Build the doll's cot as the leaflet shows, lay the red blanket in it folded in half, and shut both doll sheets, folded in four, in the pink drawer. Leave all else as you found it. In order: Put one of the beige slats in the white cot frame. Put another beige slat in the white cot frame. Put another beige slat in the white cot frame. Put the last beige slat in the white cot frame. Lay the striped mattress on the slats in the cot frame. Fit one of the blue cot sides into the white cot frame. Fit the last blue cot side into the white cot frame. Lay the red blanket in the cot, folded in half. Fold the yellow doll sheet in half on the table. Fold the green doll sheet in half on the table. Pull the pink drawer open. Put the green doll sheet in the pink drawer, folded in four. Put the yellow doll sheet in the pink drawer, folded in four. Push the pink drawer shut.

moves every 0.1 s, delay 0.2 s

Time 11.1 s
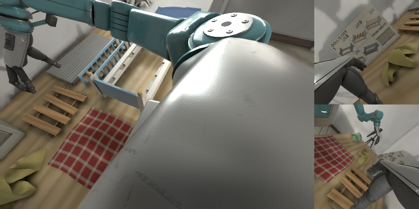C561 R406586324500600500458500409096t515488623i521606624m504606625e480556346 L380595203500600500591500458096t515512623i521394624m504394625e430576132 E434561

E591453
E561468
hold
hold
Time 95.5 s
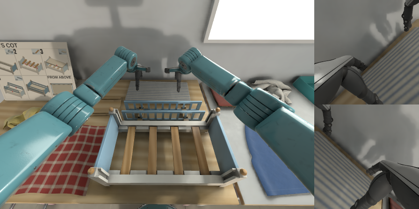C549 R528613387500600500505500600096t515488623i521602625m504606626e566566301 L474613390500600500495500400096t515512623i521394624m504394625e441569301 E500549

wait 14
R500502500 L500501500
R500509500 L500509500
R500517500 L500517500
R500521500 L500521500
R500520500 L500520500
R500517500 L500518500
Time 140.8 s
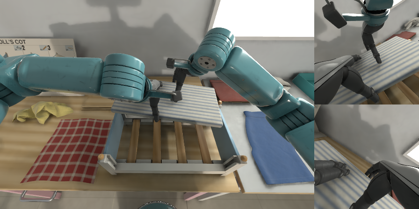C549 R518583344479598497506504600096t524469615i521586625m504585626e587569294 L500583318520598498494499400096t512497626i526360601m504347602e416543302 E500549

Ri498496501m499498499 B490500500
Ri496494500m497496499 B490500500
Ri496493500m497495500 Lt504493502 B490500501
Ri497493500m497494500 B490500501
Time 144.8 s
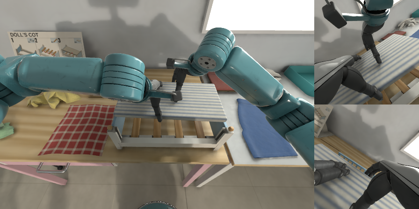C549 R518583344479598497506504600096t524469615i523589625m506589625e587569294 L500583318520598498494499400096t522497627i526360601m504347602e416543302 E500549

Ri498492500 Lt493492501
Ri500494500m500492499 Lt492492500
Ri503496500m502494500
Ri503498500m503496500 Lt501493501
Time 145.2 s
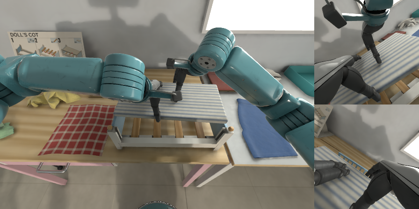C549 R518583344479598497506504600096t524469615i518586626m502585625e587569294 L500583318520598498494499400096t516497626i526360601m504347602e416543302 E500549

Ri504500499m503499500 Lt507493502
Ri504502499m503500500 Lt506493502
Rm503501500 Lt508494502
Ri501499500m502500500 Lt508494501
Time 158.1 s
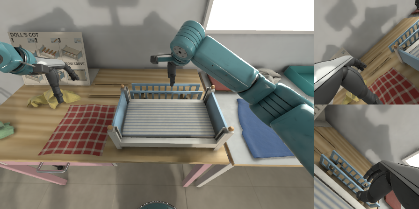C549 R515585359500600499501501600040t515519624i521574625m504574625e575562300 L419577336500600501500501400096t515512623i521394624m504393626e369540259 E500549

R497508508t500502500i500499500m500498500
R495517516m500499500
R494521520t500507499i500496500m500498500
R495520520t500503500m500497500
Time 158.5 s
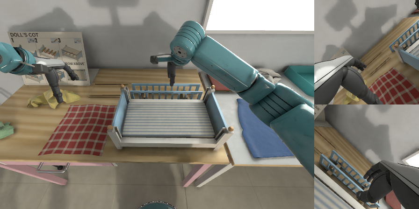C549 R514586360500600499501501600040t515519624i521574625m504574625e574562301 L419577337500600501500501400096t515512623i521394624m504393626e369540260 E500549

R495521518501500500500t500505500m500498500
R496521515t500500501
R497519510t500503500i500498500m500499500
R498517506t500498500i500500501
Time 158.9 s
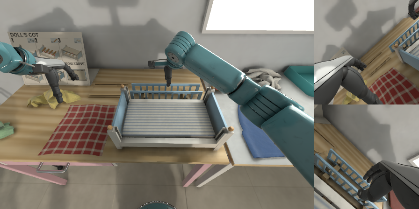C549 R512595368500600499501501600032t515524624i521570625m504571625e569564301 L419577337500600501500501400096t515512623i521394624m504393626e369540260 E500549

R499516503i500501500
R500517501i500501500
R500517500t500499500
R500516500
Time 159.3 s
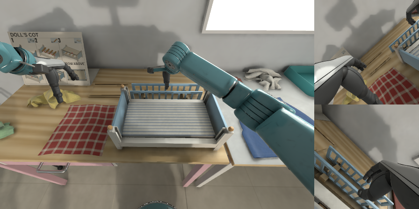C549 R511601371500600499501501600030t515525624i521570626m504570625e566567300 L419577337500600501500501400096t515512623i521394624m504393626e369540260 E500549

R500510500
hold
hold
hold
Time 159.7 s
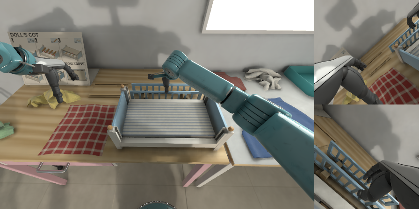C549 R511608371500600500501500600032t515523624i521570625m504570625e566570299 L419577337500600501500501400096t515512623i521394624m504393626e369540259 E500549

R500504499
R500507499
R500508499e502501500
R500508499
R500508499
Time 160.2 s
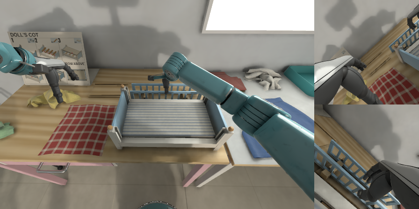C549 R511610371500600500501500600032t515523624i521570625m504570625e566571299 L419577337500600501500501400096t515512623i521394624m504393626e369540260 E500549

R500508499
hold
hold
R500500500
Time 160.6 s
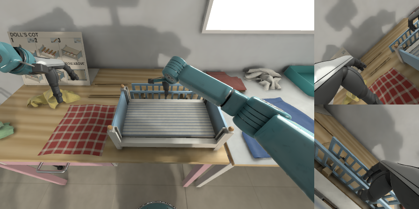C549 R511613371500600500501500600032t515523624i521570625m504570625e567572298 L419577337500600501500501400096t515512623i521394624m504393626e369540259 E500549

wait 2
Rt500505500i500495500m500496500
hold
Rt500505500m500496500
Rt500504500i500495500m500496500
Rt500504500i500495500m500496500
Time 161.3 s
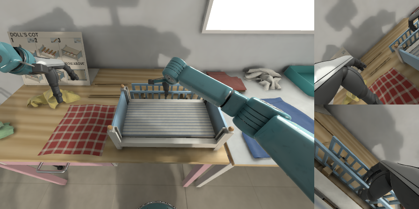C549 R511614371500600500501500600026t515526624i521567625m504567625e567572298 L419577337500600501500501400096t515512623i521394624m504393626e369540259 E500549

Rt500504500i500495500m500496500
Rt500504500i500495500m500495500
Rt500504500i500495500m500496500
Rt499504500i500495500m500495500
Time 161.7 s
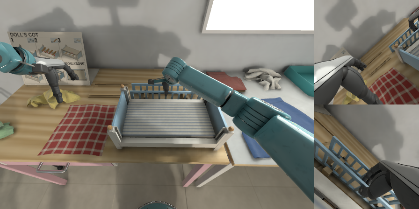C549 R511614371500600500501500600016t516531624i521561625m504563625e567572298 L419577337500600501500501400096t515512623i521394624m504393626e369540259 E500549

Rt499504500i500495500m500495500
Rt500504500i500495500m500495500
Rt500499500i500499500m500495500
Rt500502500i500498500m500499500
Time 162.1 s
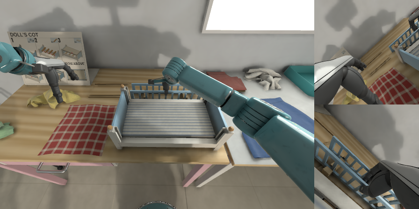C549 R511614371500600500501500600007t515535625i521556626m504557625e567572298 L419577337500600501500501400096t515512623i521394624m504393626e369540259 E500549

Rt501513496i499492497m500498498
Rt502524491i499485494m500495497
Rt503530486i498481490m500492495
Rt503528487
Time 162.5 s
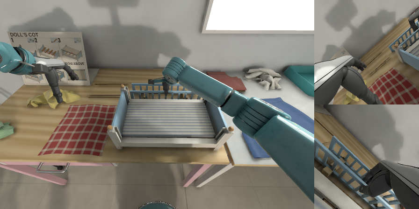C549 R511613371500600500501500600005t515535625i521554626m504555625e567572298 L419577337500600501500501400096t515512623i521394624m504393626e369540259 E500549

Ri497480491m501491496
Rt502528487i494481491
hold
hold
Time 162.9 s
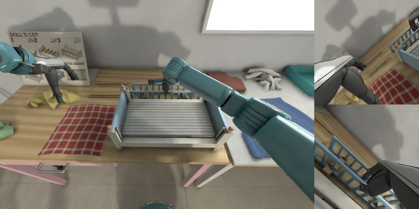C549 R511614371500600500502500600002t517537624i525553625m504554624e567572298 L419577337500600501500501400096t515512623i521394624m504393626e369540259 E500549

R500495500
R500491500
R500488500
R500488499
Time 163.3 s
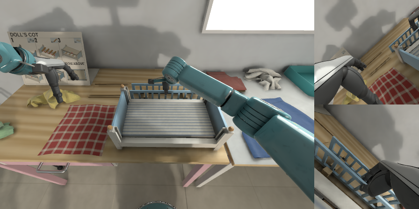C549 R511612371500600500501500600002t516537624i523554626m505555625e567572298 L419577337500600501500501400096t515512623i521394624m504393626e369540259 E500549

R500488500
R500488500
R500480500
R500472500
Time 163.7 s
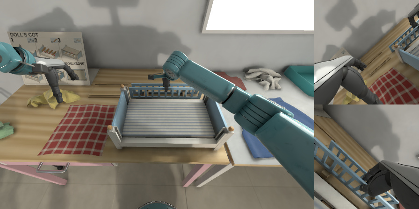C549 R511608371500600500501500600002t516537624i523554626m505555625e567570299 L419577337500600501500501400096t515512623i521394624m504393626e369540259 E500549

R500466500
R499463500
R500461500e498477506
R500461499e498477506
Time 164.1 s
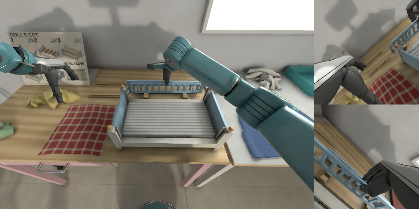C549 R511597371500600500501500600002t516537624i523554626m505555625e567565301 L419577337500600501500501400096t515512623i521394624m504393626e369540259 E500549

R501463497e499480505
R500466494e499483504
R500469490t502527488i496479490m500490495e501485502
R500473486e503488501
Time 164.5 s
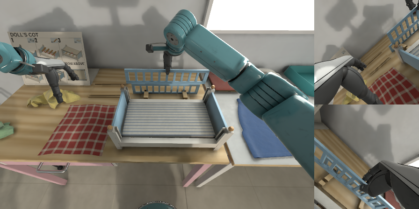C549 R511580370500600500501500600002t516537624i523554626m505555625e566556303 L419577337500600501500501400096t515512623i521394624m504393626e369540259 E500549

R500482483e507490501
R500491482e511491500
R500497480e511496499
R501498480
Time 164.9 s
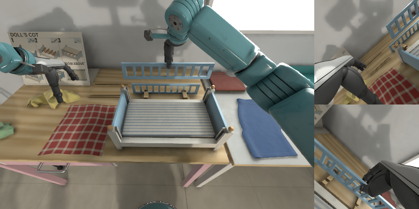C549 R511570364500600500501500600002t515537624i522553626m504555625e568551304 L419577337500600501500501400096t515512623i521394624m504393626e369540259 E500549

R500500487
R500500496
hold
hold
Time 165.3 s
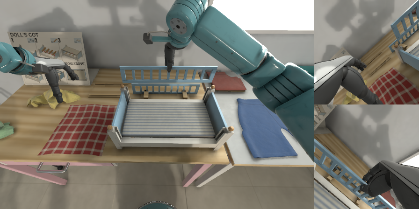C549 R511570357500600500501500600002t515537624i522553626m504555625e572551303 L419577337500600501500501400096t515512623i521394624m504393626e369540260 E500549

R500502499501501500500
R499504499502501499500
R499505499503502499500
R499505499503502499500
R499506499503502499500
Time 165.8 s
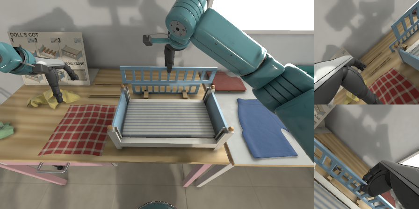C549 R511570357500600501502499600002t515537624i522553626m504555625e572551303 L419577337500600501500501400096t515512623i521394624m504393626e369540259 E500549

R499505499503502499500
R499505499
R500505499502501500500
R500505500
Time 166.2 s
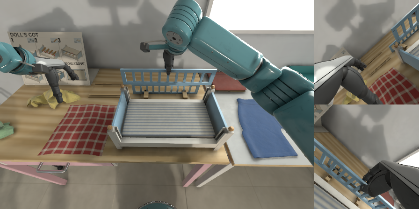C549 R511573357502600506505494600002t515537624i522553626m504555625e572553303 L419577337500600501500501400096t515512623i521394624m504393626e369540259 E500549

R500505500
R500505500t503527488m501489494
R500505500
R500505500
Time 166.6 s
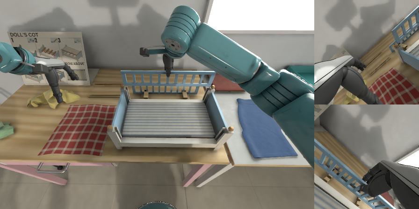C549 R511575357502600508506492600002t515537624i522553626m504555625e572554303 L419577337500600501500501400096t515512623i521394624m504393626e369540259 E500549

R500505500
R500503500
hold
hold
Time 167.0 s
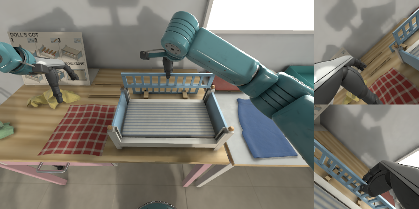C549 R511577357502600507506492600002t516537624i522553626m505555625e572556302 L419577337500600501500501400096t515512623i521394624m504393626e369540259 E500549

R501501500
hold
R501503500
R500504500
R500505500
